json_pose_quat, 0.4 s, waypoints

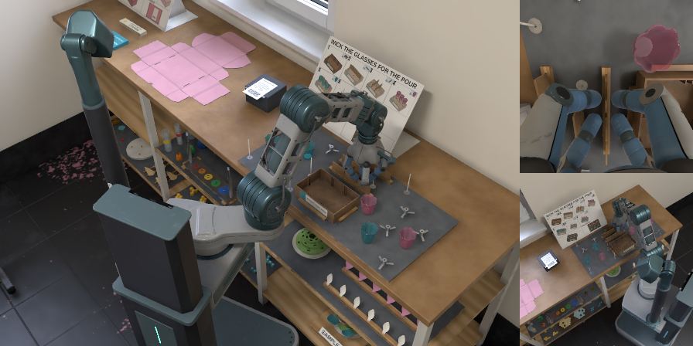R 497 -309 76, 0 0 -100, -39 92 0, 26, tips 0 -22 158, 22 0 157, 0 22 157, -22 0 157. Base. Camera -783 -666 1385, 62 35 -70, 46 -89 -4
{"arm": {"position": [0.497, -0.309, 0.076], "rotation": [0.001, 0.199, -0.980, 0.001], "gripper": 0.026, "thumb": [0.000, -0.022, 0.158], "index": [0.022, 0.000, 0.157], "middle": [0.000, 0.022, 0.157], "ring": [-0.022, 0.000, 0.157]}, "base": [0.000, 0.000, 0.000]}

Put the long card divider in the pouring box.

{"arm": {"position": [0.497, -0.308, 0.052], "index": [0.023, 0.000, 0.158], "ring": [-0.023, 0.000, 0.158]}}
